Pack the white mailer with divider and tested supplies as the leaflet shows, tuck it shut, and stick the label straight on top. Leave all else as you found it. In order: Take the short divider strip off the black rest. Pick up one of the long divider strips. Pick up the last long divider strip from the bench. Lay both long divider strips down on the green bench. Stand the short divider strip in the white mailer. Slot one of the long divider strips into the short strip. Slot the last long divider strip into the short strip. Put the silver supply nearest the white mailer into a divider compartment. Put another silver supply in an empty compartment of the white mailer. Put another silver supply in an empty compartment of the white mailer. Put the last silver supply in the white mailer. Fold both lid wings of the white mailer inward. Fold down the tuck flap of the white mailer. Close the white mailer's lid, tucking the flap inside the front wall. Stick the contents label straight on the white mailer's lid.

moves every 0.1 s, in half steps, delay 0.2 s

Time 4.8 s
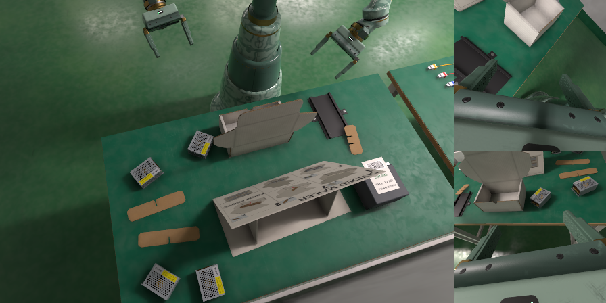C564 R460678422543553427414500450110e431635534 L589698427436561453431480569110e646637516

hold
R499498503497498505500 L502498499496502495500
R497496503493496513500 L506494500488504489500
R492494507486494528500 L515490500479508479500
R487490512478490543500 L520486498467512468500
R483486514473488553500 L526480496458516461500
R483486514469486556500 L527478498455516458500
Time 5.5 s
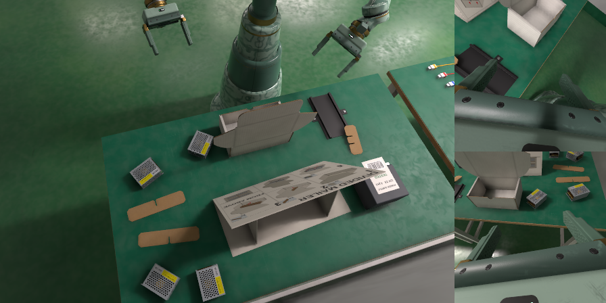C564 R459678423537554424417483447110e432635535 L591696426441562449433497574110e646636518

R483484514470484558500 L526476496455516456500
R486482515470484558500 L525476494454518454500
R487482512470486558500 L523474495455518456500
R490478507470486558500 L519470494455518456500
R494476506470484558500 L514464491455520456500
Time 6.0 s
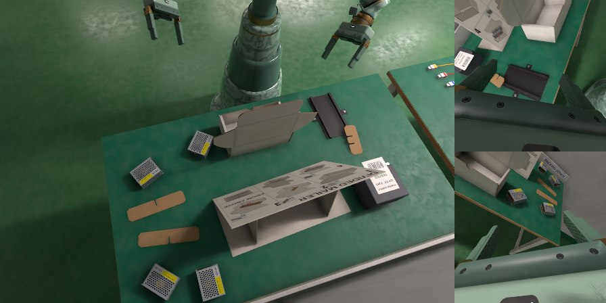C564 R455673427522546414448431450110e437634545 L598690425456558432457553573110e645634527

R497476505472482557500 L510462491455522458500
R499474503472482557500 L507462489455522458500
R499474503472484557500 L507462489455520458500
R499474503472484557500 L506462492455520458500
R501474504472482557500 L505462494455522458500
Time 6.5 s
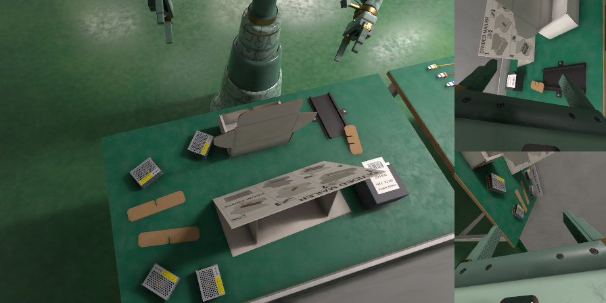C564 R453666428514530406502405470110e439632550 L601681423461542418499589546110e647631531

R506474505472482559500 L501462496455524456500
R509476503472482559500 L497462497455524456500
R512478505472482557500 L494464500455524458500
R514478506472482557500 L492466502458524459500
R514478506474484558500 L492466502457524457500
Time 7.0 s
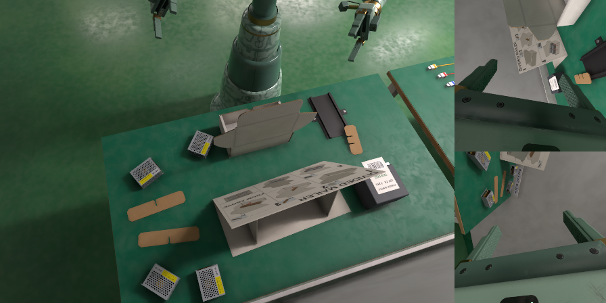C564 R455660429518513403556417499110e439630552 L601670422455522413542591501110e651627530

R514478506474484558500 L490466503457524457500
R514480506472482557500 L490468503457524457500
R516484505472482557500 L489472506457526457500
R516486505472482559500 L488476508457526457500
R519488507474482558500 L488480508459526456500
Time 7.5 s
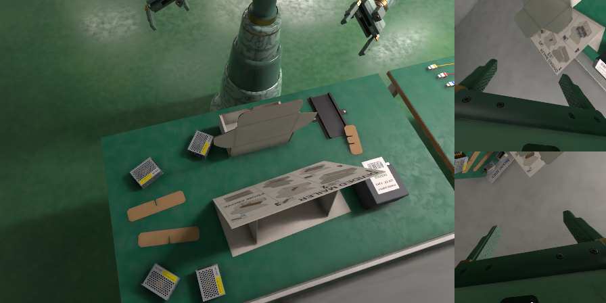C564 R459654431530501405588462527110e438629552 L599661423441508420568558455110e656624526

R519490509474482556500 L488484510459526456500
R519492509472480557500 L489486512459528456500
R519494507472480559500 L489488512459528456500
R519496507474482558500e487494492 L488488510461528456500
R517498507474482558500 L490492509460528454500
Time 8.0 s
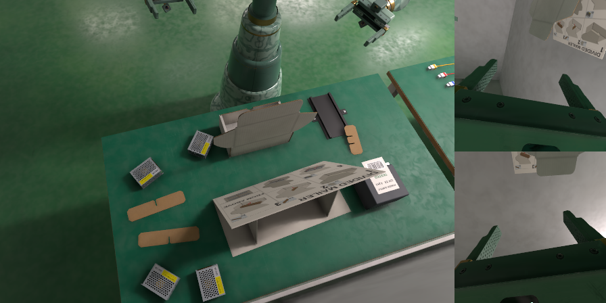C564 R464651433547498412586522545110e435628551 L596657425425507435566504425110e662619521

R514502506474480556500 L494496508460528454500
R514506504474480556500 L498500507463528455500
R511508503474480558500 L500504506463528455500
R512508505474480558500 L502506506462530453500
R512508505474480558500 L504506505464530453500e519462469
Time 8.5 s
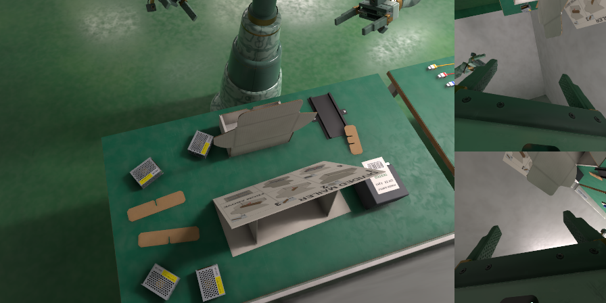C564 R469652435560507421551573545110e430626548 L594656427415521452534452419110e668611513

R509510503474480558500 L507506502464528453500
R504512501476478558500 L508508500464528453500
R499514498476478558500 L513510496466528452500
R496514495476478558500 L518510490468528451500
R496514493478480557500 L524510488470528451500
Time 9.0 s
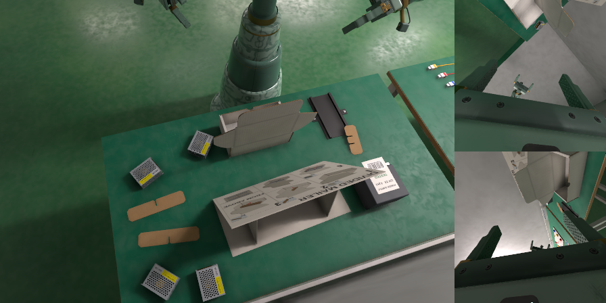C564 R471655436566525430494596528110e421620543 L596658428418544464484422440110e673600503

R494516494479480559500 L526510488469528449500
R494512495482482548500 L522508489476524457500
R494506495487488531500 L515502489483514472500
R497504497492492521500 L510502493488510481500
R499504498495492518500 L511502494491508484500
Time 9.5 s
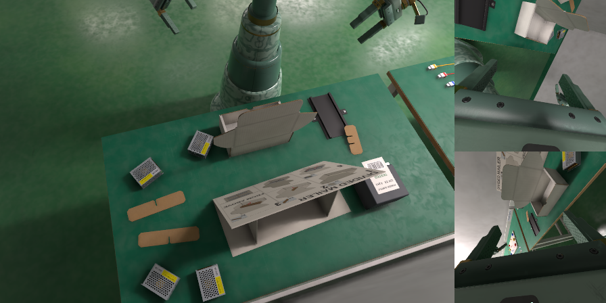C564 R469660434561544435445584505110e409607532 L602660424434568468439426470110e676585491

R499504496495494518500e476458457 L511502494493508483500
R496506495493494519500 L510500493491508484500
R496504493491490524500e495490483 L513500488486512477500
R487506485488484542500e512532513 L524498476480518462500
R476510478485482557500e517546515 L537496463476522449500
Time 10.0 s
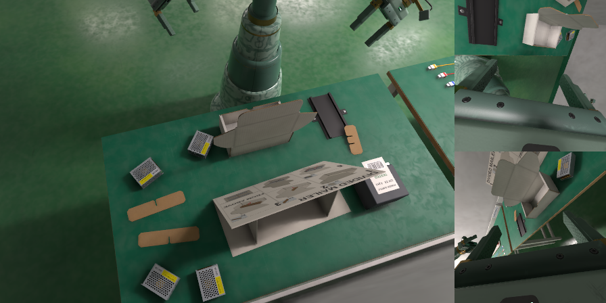C564 R468661433557551436430572495110e403598522 L605660422443574466426435483110e676583490

R470510472484482562500 L544494453474522443500
R471510467484482562500 L546490448474520443500
R473510469483480560500 L543488449474520445500
R477506474487482552500 L537488457476518451500
R484502482491488537500 L526492471482514464500
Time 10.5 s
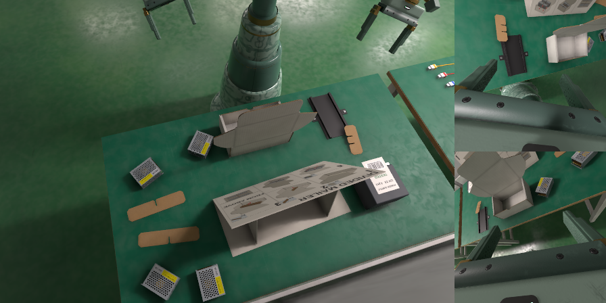C564 R462664426537567436407526474110e406606522 L615659411474586456404476511110e674592490

R490500488495494523500 L517494482489508478500
R496500495497498509500
R500500500
R501500502500500500500
hold
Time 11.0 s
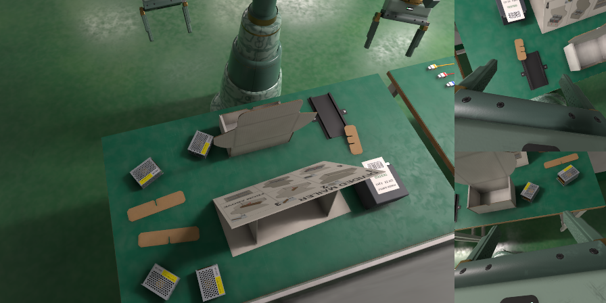C564 R458664423525571434406500465110e407609519 L620657405489585448402500521110e673597487

R500500500 L500500500
B501498502
B504490512
B509477527
L493498498501500497500 B515464542
B520454553
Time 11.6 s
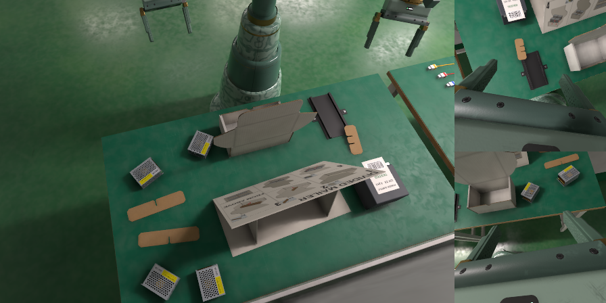C564 R459664421525571434407500464110e406609516 L621657406490585448402500519110e671597489

B523448560
B525446564
B524447563
B522452557
B518460547
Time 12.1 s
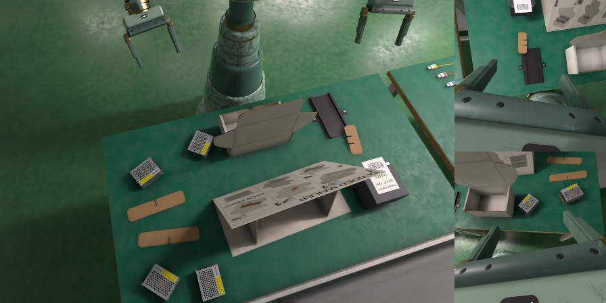C564 R453665397538571440416500446110e383609480 L614657414501585447400501499110e648598505

B512471534
B506484518
hold
hold
hold
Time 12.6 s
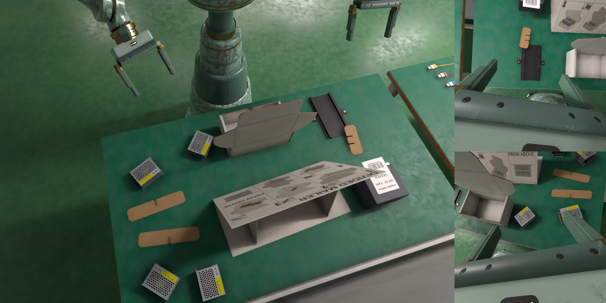C564 R452665377547571447425501434110e370609448 L609657419509585448401501484110e629598515

hold
hold
hold
hold
hold
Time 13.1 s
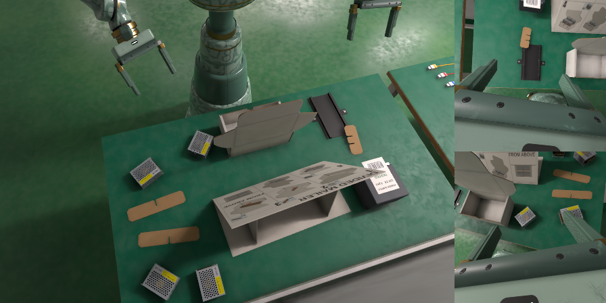C564 R452665377547571447425500434110e370609449 L609657419509585448401501484110e629598515

hold
hold
R500502500 L500502500
R500510500e502520508 L500510500e500512500
R500520500e504540513 L501522502e500524500
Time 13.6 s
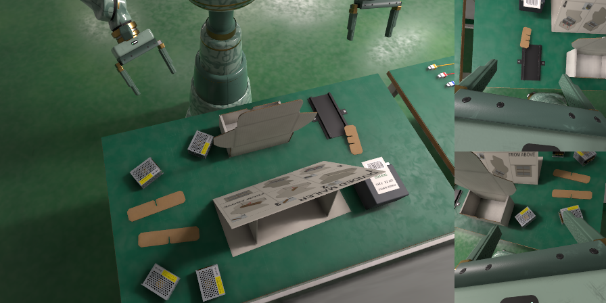C564 R452665377547571447425500434110e370609449 L609657419509585448401501484110e629598515

R498532501e505552515 L500532500e502532499
R498542501e506556513 L500540500e501538497
R500550500e509562514 L500548500e499546498
R500552500e511562513 L500552500e499548498
R500546500e507556510 L500546500e499542498
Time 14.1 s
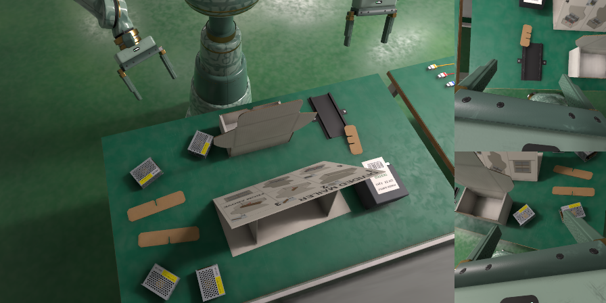C564 R452672378547571447425500434110e371620452 L610664419509585448401501484110e629605515

R498542501e504550507 L498540501e501538497
R498540501e504548505 L500540500e501538497
R500540500e504550505 L500542500e501538497
R500542500e506550505 L501542502e503538497
R500544500e504552505 L501542502e503538497
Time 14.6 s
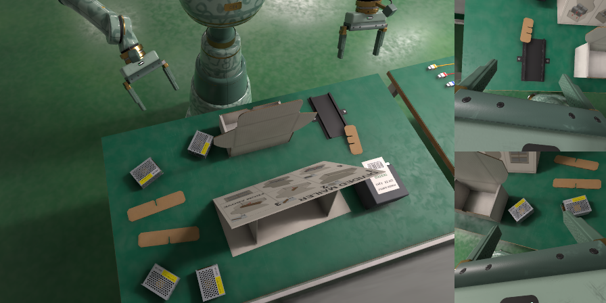C564 R452685377547571447425500433110e373635454 L610677419509585448401501484110e629616514

R501546502e506554506 L500546500e503540497
R498544501e506552506 L500546500e503538495
R498542501e506550505 L500542500e503534497
R500542500e506550505 L498542501e505534494
R500544500501502502500e508552506 L498544501e503536495
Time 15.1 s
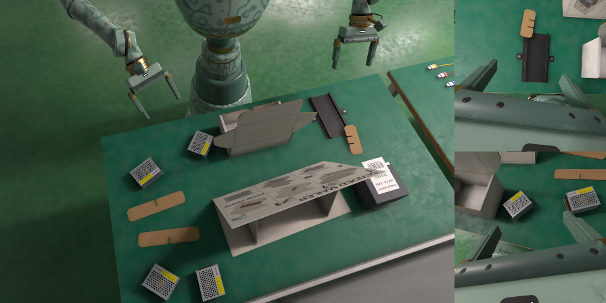C564 R452698377547571447425500433110e375652456 L610691419509585448401501484110e630629513

R500540500e506548506 L500538500e503532497
R500536500500500500500e506546506 L501536502e505528496
R498538501e506548511 L501538502e506526494
R498536501e507548510 L500534500e508522491
R500526500e504544507 L500526500e508510491
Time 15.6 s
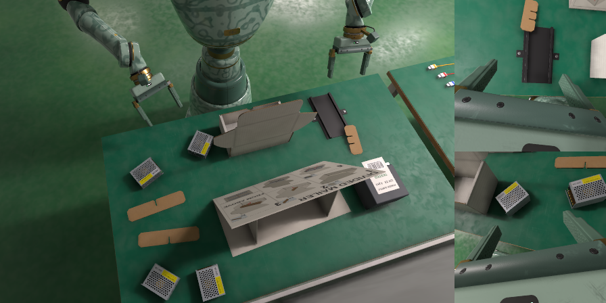C564 R453708377547571447425500434110e376662458 L610701419509585448401501484110e631636513

R501514502e507532508 L500514500e506504494
Re507516508
hold
hold
hold
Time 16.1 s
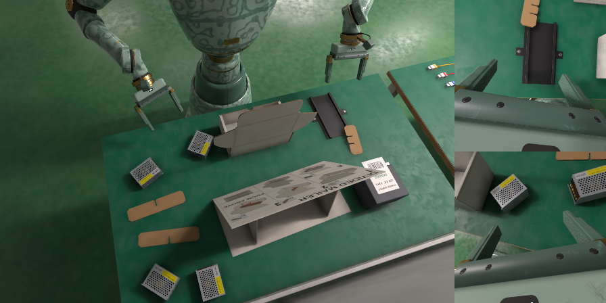C564 R453714377547571447425500434110e378672460 L610706419509585448401501484110e633638511

L500500500
L501500496500500500495
L505504484
L514508464500500500488
L523514440
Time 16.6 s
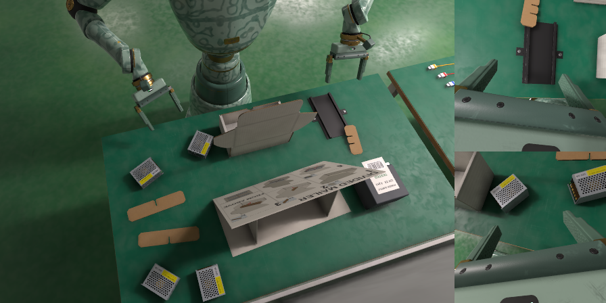C564 R453714378547571447425500434110e378672460 L610706419509585448401501484105e632639511

L527518420500498500486
L528520409
L527520407499500498488
L527518412
L525516425497500499495
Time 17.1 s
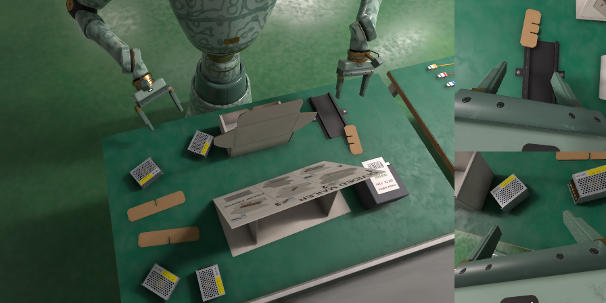C564 R453714378547571447425500434110e378672460 L615710402509585449401500483079e627660500

L521512445
L513506469
L507502487500498500500
hold
hold
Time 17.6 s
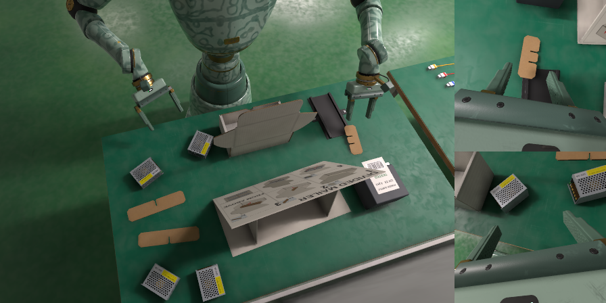C564 R453714377547571447425500434110e378672460 L620714384509585448401501484062e623668485

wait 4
L501500502
hold
hold
L501510497
L501526496502500499500
L500546492504500499500
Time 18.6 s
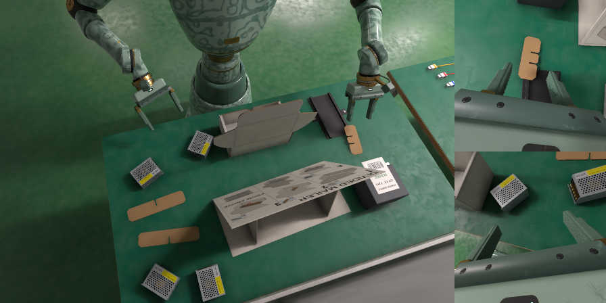C564 R453714378547571447425500434110e378672460 L621715384509585448401500483062e622669484

L501556489506498498500
L500556492506498500500
L501546496
L499530498
L500516500
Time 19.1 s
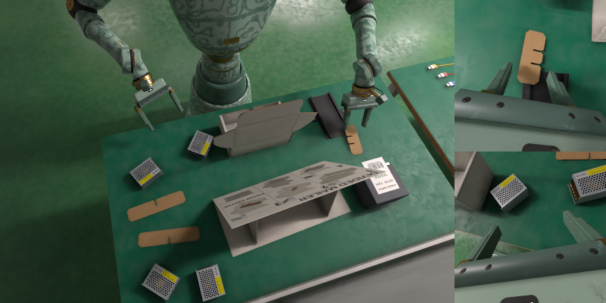C564 R453714377547571447425500434110e378672460 L621726382510587452402502482062e619673481

hold
hold
L500500500500500500478
hold
hold
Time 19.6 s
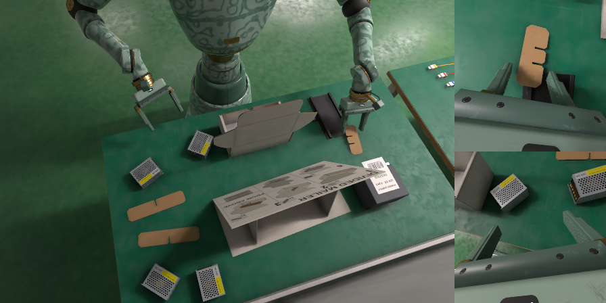C564 R453714377547571447425500434110e378672460 L621731381510587452402502483062e617675480

hold
hold
L500498500500500500496
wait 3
R513490502503504497493 L499486503
R531480505511506494473 L497470505
R556468512520510490500 L494448514
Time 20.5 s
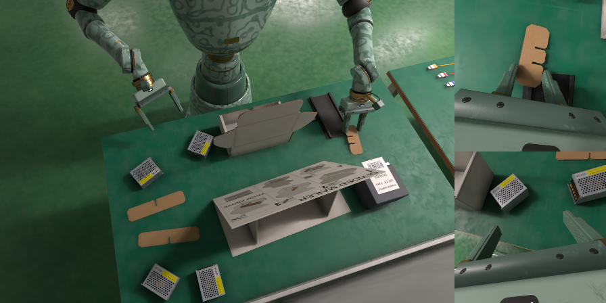C564 R453714378547571447425500434110e378672460 L621731381510587452402502483043e617675480

R578456513525516486479 L486432521501500502500
R595446516530518482500e531516400 L467430534501498510500
R600442517532518482478e517476360 L444438543502496518500
R594442519533518483500e526466357 L421446550503492524500
R594444519533518483484e554484378 L408454554505492528500
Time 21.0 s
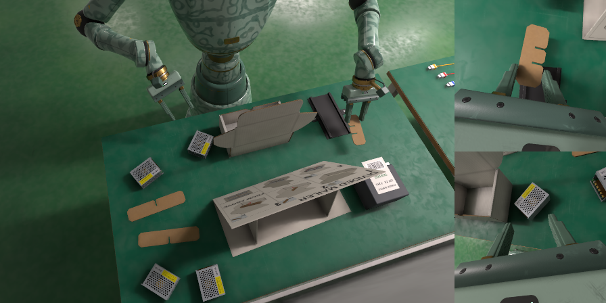C564 R469705380549575455419520445062e384678446 L617717386508587452402499482043e622669484

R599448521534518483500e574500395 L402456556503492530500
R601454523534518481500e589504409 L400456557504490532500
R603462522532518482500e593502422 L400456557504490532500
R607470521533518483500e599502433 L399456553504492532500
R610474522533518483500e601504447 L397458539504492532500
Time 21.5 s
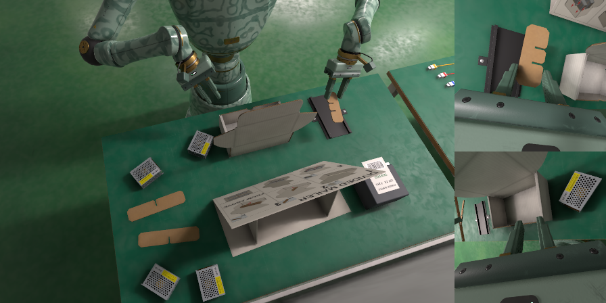C564 R495691385553579469416545471024e400675413 L594704400490588454407476473043e625666492

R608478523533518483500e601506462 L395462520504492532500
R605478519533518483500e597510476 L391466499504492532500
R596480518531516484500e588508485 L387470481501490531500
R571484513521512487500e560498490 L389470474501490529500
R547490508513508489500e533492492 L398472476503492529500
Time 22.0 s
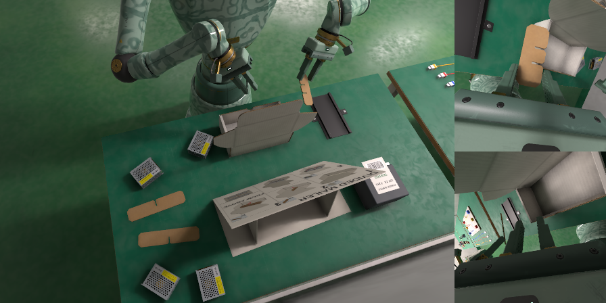C564 R523685390560578482421562502024e427676400 L566694408469584456420452464043e620673489

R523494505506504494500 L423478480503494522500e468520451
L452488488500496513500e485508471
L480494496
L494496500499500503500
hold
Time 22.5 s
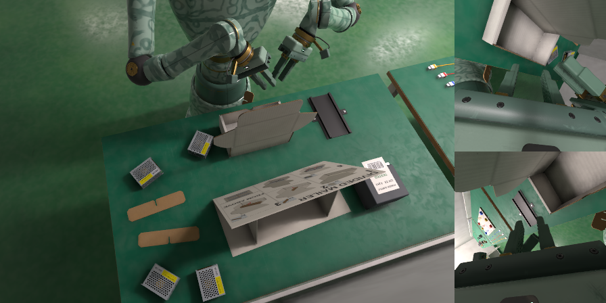C564 R535682391564575486426566515024e436675397 L543688402456577454434438458039e610681474

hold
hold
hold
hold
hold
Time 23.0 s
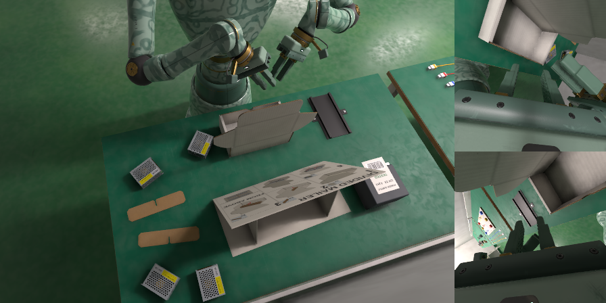C564 R535682391564575486426566515024e436675397 L542688402455577454435437458039e609682474

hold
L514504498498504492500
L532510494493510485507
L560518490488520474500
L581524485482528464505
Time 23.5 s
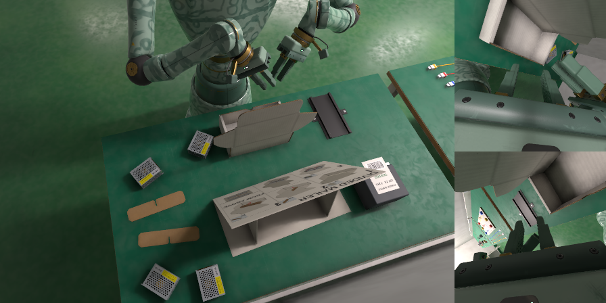C564 R535682391565575486426566515024e436675397 L543688402456577454433438459039e610681474

L595528481479532459500
L600528479478532457505
L600528479477532455500
L600528479477532455506
L596528480478532457500
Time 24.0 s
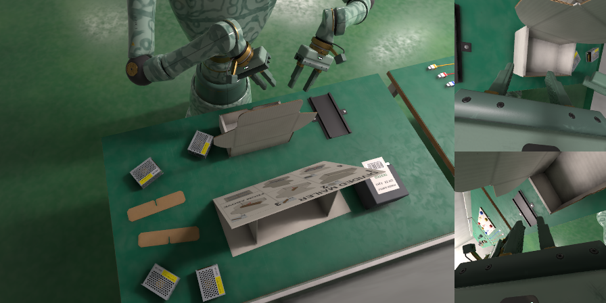C564 R535682391565575486426566515024e436675397 L565694397470581450409459489056e621671482

L588524481481530460500
L567516485484522469500
L543510491490514480500
L522504497
hold
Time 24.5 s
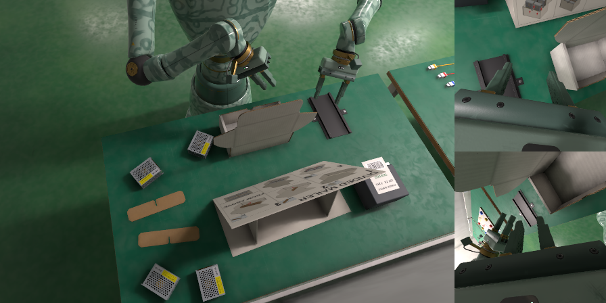C564 R535682391564575486426566515024e436675397 L589701392484579441402495520062e627662490

hold
hold
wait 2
L496498499
hold
hold
